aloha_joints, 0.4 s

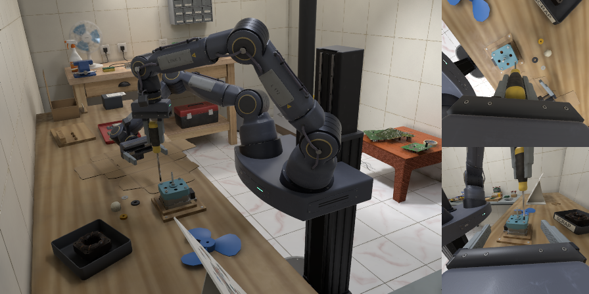R joints 45 62 33 74 22 92 54, 469 -198 131, -26 96 -7, 97 26 0, 110. L joints -39 46 1 70 -16 78 104, 467 -78 235, 0 0 -100, 86 -52 0, 29. Torso joints 500. Base. Camera 698 995 640, -36 -85 -38, -91 40 -5
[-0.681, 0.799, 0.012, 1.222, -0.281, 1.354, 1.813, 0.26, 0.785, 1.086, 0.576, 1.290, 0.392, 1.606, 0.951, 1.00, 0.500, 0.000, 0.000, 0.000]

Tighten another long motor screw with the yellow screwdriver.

[-0.813, 0.808, -0.221, 1.227, -0.123, 1.332, 2.689, 0.00, 0.785, 1.086, 0.576, 1.290, 0.392, 1.606, 0.951, 1.00, 0.500, 0.000, 0.000, 0.000]
